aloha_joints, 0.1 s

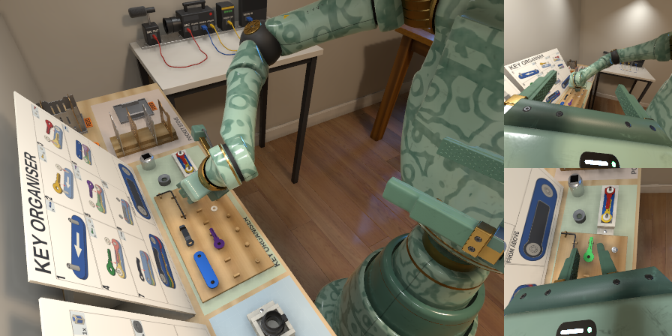R joints 62 45 -86 98 75 -124 -8, 477 -360 46, 20 -62 -76, -95 -31 0, 33. L joints 23 28 -20 143 -121 65 -42, 341 18 354, 22 -97 -7, -97 -21 -12, 110. Torso joints 366. Base. Camera 613 134 577, -37 -63 -69, -87 50 1
[0.396, 0.483, -0.347, 2.490, -2.104, 1.138, -0.730, 1.00, 1.085, 0.786, -1.493, 1.703, 1.315, -2.171, -0.132, 0.30, 0.366, 0.000, 0.000, 0.000]

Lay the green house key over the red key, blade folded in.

[0.395, 0.483, -0.347, 2.490, -2.103, 1.137, -0.731, 1.00, 1.080, 0.772, -1.493, 1.686, 1.317, -2.170, -0.123, 0.30, 0.366, 0.000, 0.000, 0.000]
